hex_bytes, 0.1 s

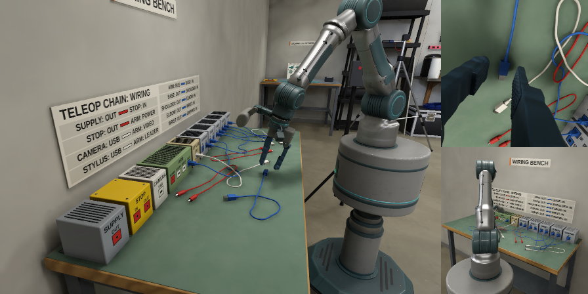R 158 366 867, -26 96 10, -90 -27 34, 38. Base. Camera 1239, 0 34 94, 100 0 0

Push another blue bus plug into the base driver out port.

8157EF87B80080B7D8BD1800800800
